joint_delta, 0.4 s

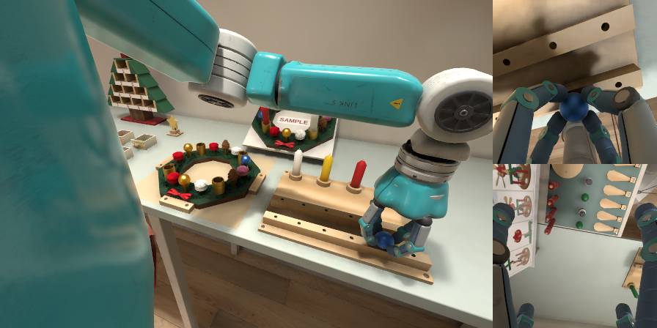R joints 101 56 -73 74 -74 104 133, 521 -255 407, 0 0 -100, 0 100 0, 126, tips 0 -73 123, 72 0 123, 0 72 123, -72 0 123. L joints 52 33 -61 93 -119 90 34, 438 142 39, -1 0 -100, 87 -49 -1, 23, tips 0 17 124, 18 0 124, 0 -20 123, -18 0 124. Torso joints 554. Base. Head 57 31. Camera 126 75 314, 47 72 -51, 83 -55 0

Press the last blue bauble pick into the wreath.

Rt500500500i500500500m500500500 L518516518533525532519482t500487493i481500490m500518491r520500489 B500500500 E500500
